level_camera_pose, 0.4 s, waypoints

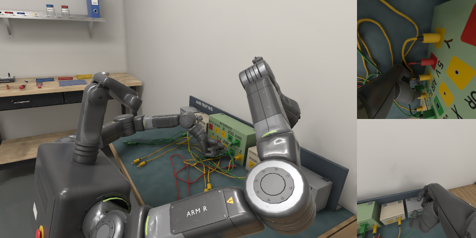R 316 259 669, 6 85 52, 99 0 -12, 14, tips 17 26 106, 17 67 108, 6 44 74, -10 41 66, -22 39 60. L 220 493 902, 91 13 -40, 12 -99 -3, 2, tips 12 -35 125, 16 -60 127, 6 -45 62, -10 -43 55, -22 -42 51. Base. Camera 531, 1 35 94, 100 -2 0
R579565417506585552599500488014t500500500i500500500m500500500r500500500l500500500 L555623476591513460512401497002t500500500i500500500m500500500r500500500l500500500 B500500500

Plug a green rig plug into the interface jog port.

Rr500500499 L556623476591513460512401497000t504481494i503520493l501501500
